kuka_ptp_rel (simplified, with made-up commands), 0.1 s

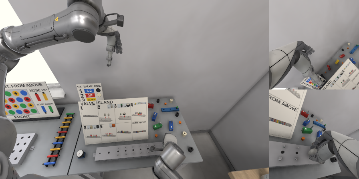R joints -1 20 -53 121 -23 -88 65, 416 -118 62, 0 0 -100, 98 -20 0, 18, tips 16 33 135, 26 68 136, 6 68 135, -11 47 60. L joints 78 66 -46 133 73 -99 79, 570 186 539, 0 0 -100, -100 0 0, 104, tips 9 10 133, 25 -112 135, 6 -113 135, -11 -113 131. Torso joints 915. Base. Head 11 43. Camera 136 16 768, 72 13 -69, 18 -98 0

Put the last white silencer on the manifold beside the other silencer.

R: PTP_REL {A1 0.17, A2 1.07, A3 -0.11, A4 0.64, A5 1.13, A6 1.16, A7 -1.31}
R: GRIP(19.5)
R: SET_thumb({thumb_x -0.2, thumb_y -1.0, thumb_z 0.3})
R: SET_index({index_x 0.0, index_y 0.9, index_z 0.2})
L: PTP_REL {A1 0.09, A2 -0.01, A3 0.03, A4 -0.05, A5 0.09, A6 -0.04, A7 -0.02}
